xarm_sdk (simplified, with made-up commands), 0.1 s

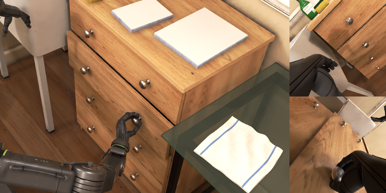R 654 -208 59, 100 -1 0, 1 97 26, 16, tips 13 26 103, 17 57 105, 4 52 104, -10 50 102, -23 52 92. L 465 287 239, 0 0 -100, -100 0 0, 81, tips 13 10 103, 18 -89 104, 3 -90 105, -11 -90 102, -24 -88 86. Camera -18 -911 1214, 48 49 -72, 76 -64 8
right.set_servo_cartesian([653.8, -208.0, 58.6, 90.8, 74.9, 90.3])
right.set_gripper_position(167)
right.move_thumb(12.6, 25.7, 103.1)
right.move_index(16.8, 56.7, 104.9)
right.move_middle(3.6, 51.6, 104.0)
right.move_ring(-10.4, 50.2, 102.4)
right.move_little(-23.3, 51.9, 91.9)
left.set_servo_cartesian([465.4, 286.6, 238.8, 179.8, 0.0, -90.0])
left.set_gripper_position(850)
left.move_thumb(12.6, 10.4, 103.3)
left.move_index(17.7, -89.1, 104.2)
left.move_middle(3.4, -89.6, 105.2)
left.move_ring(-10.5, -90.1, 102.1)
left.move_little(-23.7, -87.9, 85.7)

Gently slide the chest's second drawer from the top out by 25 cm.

right.set_servo_cartesian([616.9, -205.7, 58.9, 90.6, 74.8, 90.4])
right.set_gripper_position(0)
right.move_thumb(16.6, 54.8, 88.7)
right.move_index(16.6, 34.5, 97.0)
right.move_middle(3.9, 47.0, 102.3)
right.move_ring(-10.4, 50.1, 102.4)
left.set_servo_cartesian([465.2, 286.8, 238.8, 179.9, 0.0, -90.0])
